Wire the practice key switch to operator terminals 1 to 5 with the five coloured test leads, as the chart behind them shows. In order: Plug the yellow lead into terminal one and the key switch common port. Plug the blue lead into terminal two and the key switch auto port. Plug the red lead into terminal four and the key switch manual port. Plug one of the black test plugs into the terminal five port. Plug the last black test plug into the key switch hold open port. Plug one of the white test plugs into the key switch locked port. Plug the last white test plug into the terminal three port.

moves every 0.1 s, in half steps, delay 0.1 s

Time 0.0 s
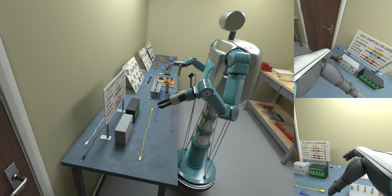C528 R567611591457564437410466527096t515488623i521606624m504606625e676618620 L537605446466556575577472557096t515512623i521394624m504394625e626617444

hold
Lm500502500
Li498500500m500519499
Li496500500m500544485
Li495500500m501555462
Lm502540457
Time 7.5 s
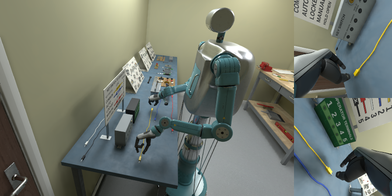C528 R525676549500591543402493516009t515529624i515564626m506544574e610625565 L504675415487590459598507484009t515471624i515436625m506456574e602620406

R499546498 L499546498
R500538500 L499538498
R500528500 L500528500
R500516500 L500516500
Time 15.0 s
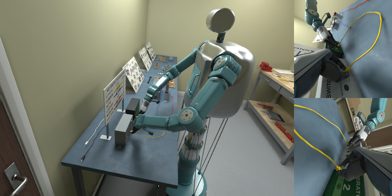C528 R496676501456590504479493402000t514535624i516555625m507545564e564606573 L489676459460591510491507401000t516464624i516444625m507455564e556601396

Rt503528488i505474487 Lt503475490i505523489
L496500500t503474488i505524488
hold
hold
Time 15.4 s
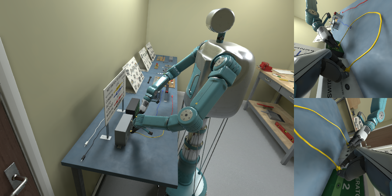C528 R496676501456590504479493403000t514535624i517555625m507545563e564605573 L489676459460591510491507401000t515464624i516444624m507455563e556601396

hold
R492500502t505535482i507467480 L493502499t505466483i507532482
R486502503499502503500t505537480i507465478 L486502499501500502500t505465481i507534480
R484502504t505537480i507464478 L483500498t505464481
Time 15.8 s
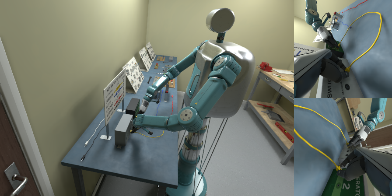C528 R496676501456590504479494403000t514536624i517555625m507545563e564605573 L489676459460591510491507401000t515463623i516444624m507455563e556601396

R482502505501504502500 L483500498500498504500i507534479
R482502505 L483502498
R482502508 L480504497
R482502508
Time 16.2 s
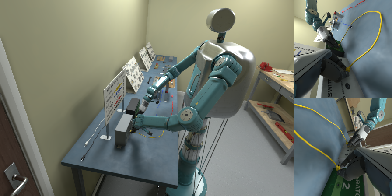C528 R495676501456589504477493403000t515536624i517555625m507545563e564606572 L488676459459590511491508401000t516463623i517444625m507455563e556601397

R482502508 L480500497
R485502506501500502500
R483498507 L480498497
R482498505 L484500500
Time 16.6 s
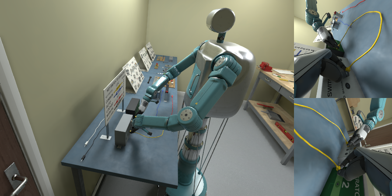C528 R494676502455589504477493403000t514537623i517555625m507545563e563605572 L487676459458590511491508401000t516463623i517444625m507455563e555601397

R481500503
R480502504 L484500500
L482502501
Rt505536480i507463476 L479502500
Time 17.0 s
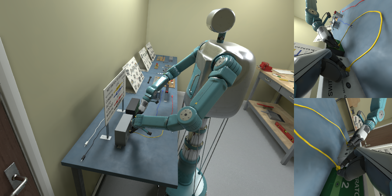C528 R494676502456589504477493403000t515536624i517555625m507545563e563605572 L487676459459590511491507401000t516463623i517444625m507455563e555601398

R481502506
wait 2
R485502506t502520493i503480491 L486502499t501481493i503519492
R490502503t500501500i500500501 L490502499t499500500i500501500
R494502501t500499500i500501500 L493502499t500501500i500499500
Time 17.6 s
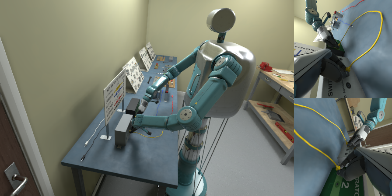C528 R494676502455589504477493403000t515536623i517555625m507545563e563605572 L487676459459590511491507401000t516463623i517444625m507455563e555601398

R496502500t500499500i500501500 L496502500t500501500i500499500
Rt499498500i500501499 L500502500t500501499i500499499
R502500499t500498499i500502499 Lt500502500i500498500
R504494500t499495499i499508499m500498503 L504494500t500505500i500494500m500502503
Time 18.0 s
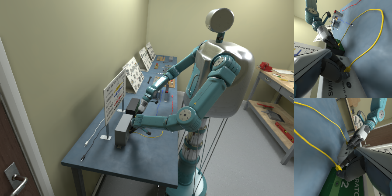C528 R493676502455589505477493403003t516533624i517557626m507545563e563606572 L486676460458590510491507401002t516466624i516442625m507455563e555601398

R506488499t500495500m500497505 L506488499i499494500m500502505
R509478500t500498501i499505500m500499507 L510476497t499503500i499497500m500501508
R515468498 L516466496t499501501
R522460499m500500504 L522460495m500500504
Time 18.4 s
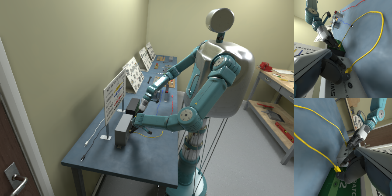C528 R495674502455589505477493403010t515528624i516564625m507542568e564606573 L487673459458590510491507401009t516470624i516436625m507457568e556600395

R528458501m500500502 L524460494
R527464499500502500500m500500502 L520474498500490500500m499500502
R526470497500504500500m500500502 L514490504499480498500
R530470500499506498500 L513498511499470498500m500499502
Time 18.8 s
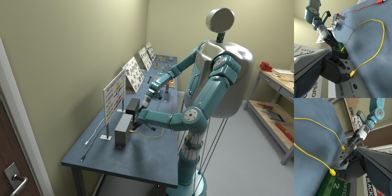C528 R500665501455589505477493403010t515529624i516565625m507543572e568607578 L492666458457590509494507400009t515471625i516436625m507457572e558596388

R533468507499508498500m500501502 L512496514500464500500
R533466523500508500500 L514494517503462501500
R530468538500510500500 L513494516503460501500
R523474549499510498500 L512496514500460500500
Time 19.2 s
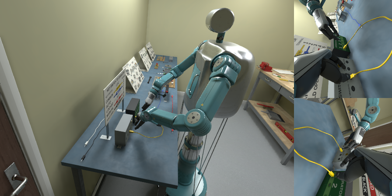C528 R506659503455589507472493404010t515529624i516565625m507543574e573608582 L494665460457590499517507402009t515471625i516436625m507456574e563599387

R515482556499508498500 L510496513498460501500
R511486560500508500500 L510496513498460501500
R509488561500508500500 L511496512498460501500
R509488561500508500500 L512496514498460501500
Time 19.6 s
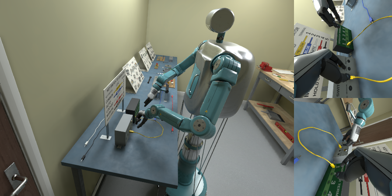C528 R510654515456589509465493406010t515529624i516565625m507543574e579606592 L497664463459590487544507410009t515471625i516436625m507456574e573610394

R509488561499508498500 L511494512500460500500
R509490561501508497500 L511494512500460500500
R508488560502508499500 L512496514498460501500
R509488557500508500500 L510496515498460501500
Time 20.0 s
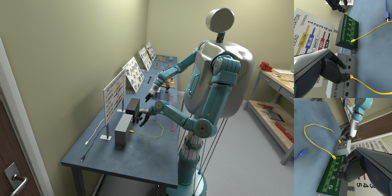C528 R512652527458590512460493409010t515529624i516565625m507543574e584602601 L499663465465591476568507427009t515471625i516436625m507456574e581618405

R509490554500506500500 L510496515498460501500
R508490551499506498500 L512496514498462501500
R506492544499506498500 L512496514498462501500e510512556
R504492541500506500500 L511496512500462500500e494506542
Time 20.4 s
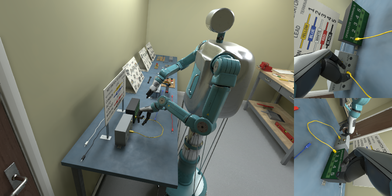C528 R514649539458590514456493411010t515529624i516565625m507543574e589597608 L502662467473590467585507449009t515471625i516436625m507456574e587624419

R503492535500504500500 L510496513500466500500e484502534
R505494529500504500500 L508498510498470501500e480500525
R505496525 L505496509498476501500e477496517
R503498519500502500500 L504498507499482498500e479496512
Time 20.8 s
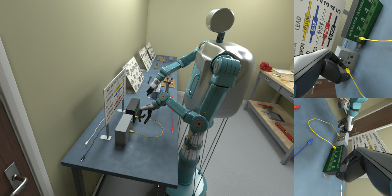C528 R515648546459590515453493412010t515529624i516565625m507543574e593593613 L505662469481590461596507471009t515471625i516436625m507456574e585624426

R502498515500502500500 L505498504499486498500e484498509
L503500501500492500500
R499498503
R500498500
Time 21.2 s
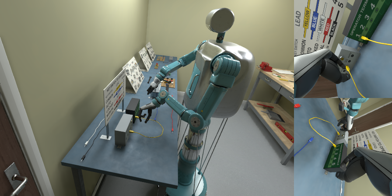C528 R515647550459590515451493413010t515529624i516565625m507543574e594591615 L506661470486590459598507482009t515471625i516436625m507456574e581624428

hold
hold
B498496500
B494486500
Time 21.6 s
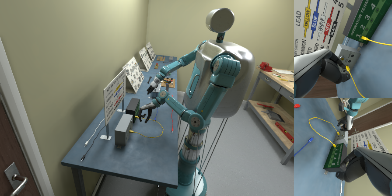C528 R515647550459590515451493413010t515529624i516565625m507543574e594591615 L505661470486590459598507482009t515471625i516436625m507456574e581624428

B488473500
B482461500
B478452500
B476448500
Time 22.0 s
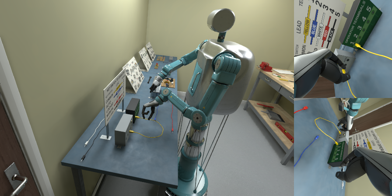C528 R523647562459590515451493413010t515529624i516565625m507543574e600591624 L513661482486590459598507481009t515471625i516436625m507456574e587624437

B477450500
B480456500
B485466500
B491479500
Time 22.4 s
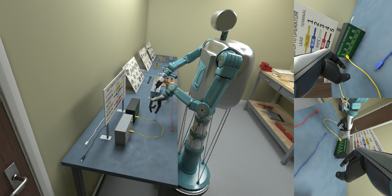C528 R535647582459590515451492413010t515529624i516565625m507543574e612591645 L525661503486590459598507481009t515471625i516436625m507456574e600624458

hold
hold
R500500496500508500500 L501504502 B500500500
R503500501500516500500 L506506515
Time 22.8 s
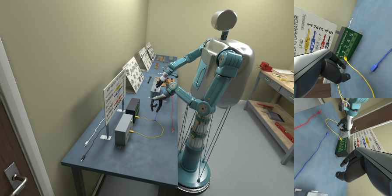C528 R536647584459590515451493413010t515529624i516565625m507543574e615591650 L526661505486590459598507482009t515471625i516436625m507456574e602624463

R509500509500524500500 L514508529
R507498508500532500500 L512512530
R504498503500536500500 L508524523
R505498502500538500500 L508530523
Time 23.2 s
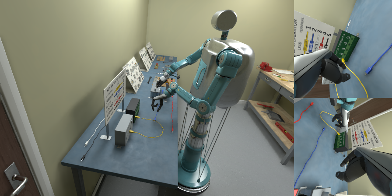C528 R538647586463590522435492424010t515529624i516565625m507543574e618595648 L529664511486590459598507481009t515471625i516436625m507456574e603624466

R507500505500538500500 L508532518
R508500507500540500500 L505532513502500499500
R506498506500538500500 L502532503
R506498503502538499500 L502530499
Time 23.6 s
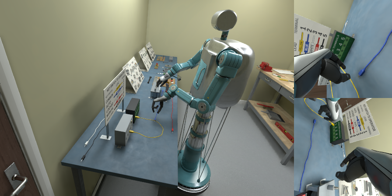C528 R540647588471590531417492445010t515529624i516565625m507543574e621603642 L530670514486590459598507482009t515471625i516436625m507456574e604624470

R506498506502538499500 L502524499
R507500505500538500500 L501520502
R506500506500538500500 L498516501
R506500506502538499500 L498512501
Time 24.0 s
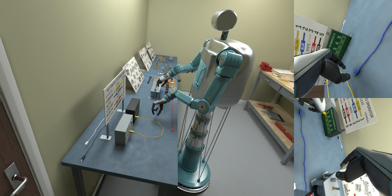C528 R541647589481591538405493469010t515529624i516565625m507543574e622610634 L530675514486590459598507482009t515471625i516436625m507456574e605624470

R506498506502538499500
R506498506500538500500
R506500506500536500500e487518464
R506500506502532499500
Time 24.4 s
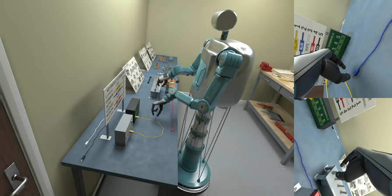C528 R543646591492591541400493496010t515529624i516565625m507543574e621615625 L530676514486590460598507482009t515471625i516436625m507456574e604624471

R503498505502528499500
R503498505500524500500
R504500503500518500500
R503500501500512500500
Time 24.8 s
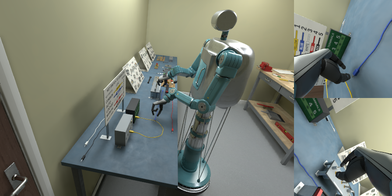C528 R544646592500591542401493515010t515529624i516565625m507543574e619618619 L530676514486590460598507482009t515471625i516436625m507456574e604624471

R501500502
R498500501500502500500
hold
hold
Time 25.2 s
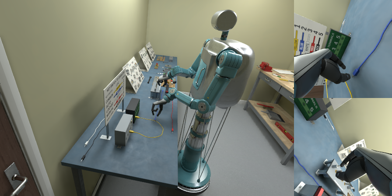C528 R544646592502591542402493519010t515529624i516565625m507543574e618619618 L530676514486590460598507482009t515471625i516436625m507456574e604624471

hold
L501516502500502500500
L501530502
L502538503500502500500
L502538503
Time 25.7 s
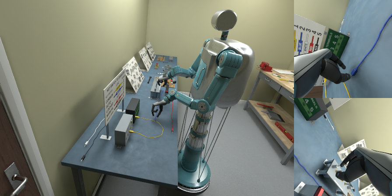C528 R544646592502591542402493519010t515529624i516565625m507543574e618619617 L530679514486590460598507481009t515471625i516436625m507456574e604624471

L501532502
L500522500
L502512499
hold
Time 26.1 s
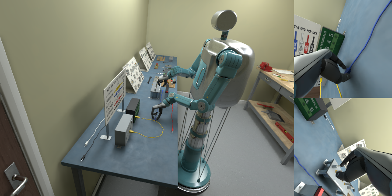C528 R544646592502591542402493519010t515529624i516565625m507543574e618619617 L530686515486590460598507480009t515471625i516436625m507456574e604624473

hold
L499502498
Lt501501500
Lt501494500i500503501
hold
Lt501494500i500504500
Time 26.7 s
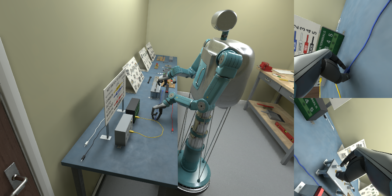C528 R544646592502591542402493519010t515529624i516565625m507543574e618619617 L530686515486590460598507480007t514468625i515437626m507456574e604624473

Lt501494500i501507500
Lt501494500
Lt501497499i500502499
Lt502494497i501506497m500500499
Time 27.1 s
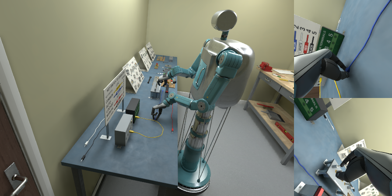C528 R544646592502591542402493519010t515529624i516565625m507543574e618619617 L530686515486590460598507480000t514464625i516441627m507456574e604624473

Lt502489496i502511496m500500497
L500502500t502490497i502510497
Lt501494498i500506498m500500497
Lt501493498i500506498m500500497
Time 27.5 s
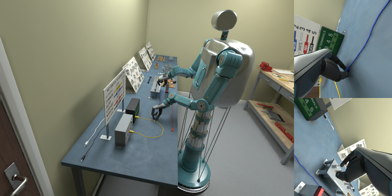C528 R544646592502591542402493519010t515529624i516565625m507543574e618619617 L530686515486590460598507480000t514463624i516442626m507456571e604624473

Lt502494498m500500497
Lm500500497
Lt502492498i501507498m500500497
Lt502494498i501506498m500500497
L500498500
L499480498
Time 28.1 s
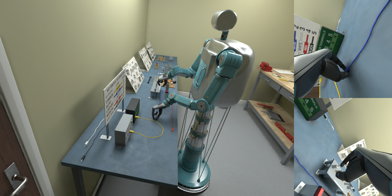C528 R544646592502591542402493519010t515529624i516565625m507543574e618619617 L530686515486590460598507480000t514463624i516442626m507456566e604624473

L498458497e499500482
L498432492
L497418481
L491426455t501493498i501506498
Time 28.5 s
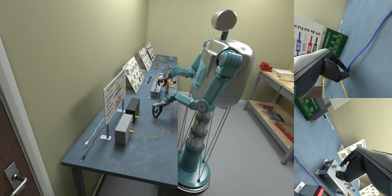C528 R544646592502591542402493519010t515529624i516565625m507543574e618619617 L530678514486591460598507480000t515464624i516442625m507456565e604624470

R501502497 L484446426t501491498i501508498m500500499
R498512488 L482472405t501490497i502509497m500499498
R495524475 L479490397t501489497i502510497e504486416
R494536464 L478498395t501488496i502512496
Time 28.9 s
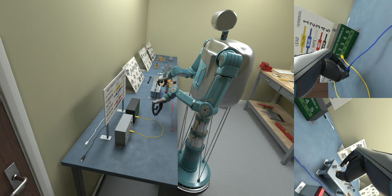C528 R544647591502591542402493519010t515529624i516565625m507543574e618619617 L528667500486591460598507480000t515463624i516442626m507456565e605624458

R495544457 L478500395t501489497i501510497m500500499
R494548453 L480502394t501494498i500506498
R493550451 L480500394
R492552449 L480500394m500500501
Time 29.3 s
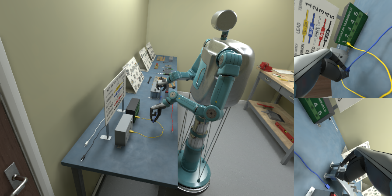C528 R543656583502591542402494519010t515529624i516565625m507543574e617621610 L523666479486590460598507480000t514463624i516442626m507455563e606620442

R493550451 L478500395e501462428
R494546453501500502500 L478500395m500501502
R493542458 L478500395
R495538462500500500500 L482500402
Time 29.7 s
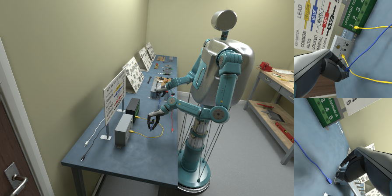C528 R542666573502590543402493520010t515529624i516565625m507543574e616623600 L519666457486590460598507480000t515464624i516442626m507455564e607612427

R496534468 L482500409
R497528474 L485500424
R497522479 L488500438
R497518483e489498488 L492500452
